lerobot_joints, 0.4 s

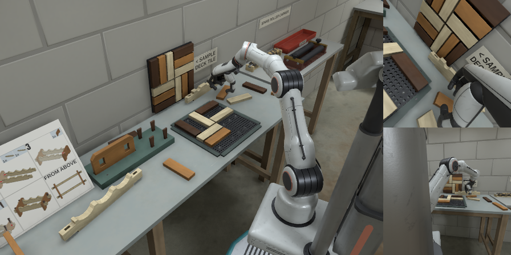R joints 50 36 66 14 63 -83, 606 -500 898, -1 -9 -100, 100 1 -1, 30, tips 22 30 158, 23 103 160, 8 62 105, -14 57 92, -30 55 83. Torso joints 356. Base. Camera 37 882 1787, 38 -70 -61, -88 -48 -1
{"j1.pos": 50.3, "j2.pos": 35.8, "j3.pos": 66.3, "j4.pos": 14.0, "j5.pos": 63.1, "j6.pos": -82.8, "grip.pos": 22, "thumb_x.pos": 22.4, "thumb_y.pos": 30.4, "thumb_z.pos": 157.9, "index_x.pos": 22.5, "index_y.pos": 102.6, "index_z.pos": 159.9, "middle_x.pos": 8.5, "middle_y.pos": 61.5, "middle_z.pos": 104.9, "ring_x.pos": -14.0, "ring_y.pos": 57.1, "ring_z.pos": 92.4, "little_x.pos": -30.3, "little_y.pos": 55.4, "little_z.pos": 82.8, "t1.pos": 355.6, "forward.pos": 0.0, "left.pos": 0.0, "turn_left.pos": 0.0}

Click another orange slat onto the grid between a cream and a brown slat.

{"j1.pos": 52.2, "j2.pos": 40.3, "j3.pos": 59.9, "j4.pos": 13.6, "j5.pos": 66.7, "j6.pos": -88.3, "grip.pos": 23, "thumb_x.pos": 22.5, "thumb_y.pos": 30.2, "thumb_z.pos": 158.0, "index_x.pos": 22.1, "index_y.pos": 102.8, "index_z.pos": 159.9, "middle_x.pos": 8.4, "middle_y.pos": 61.6, "middle_z.pos": 105.2, "ring_x.pos": -14.0, "ring_y.pos": 56.9, "ring_z.pos": 94.1, "little_x.pos": -29.9, "little_y.pos": 55.3, "little_z.pos": 83.8, "t1.pos": 355.6, "forward.pos": 0.1, "left.pos": -0.1, "turn_left.pos": 0.0}
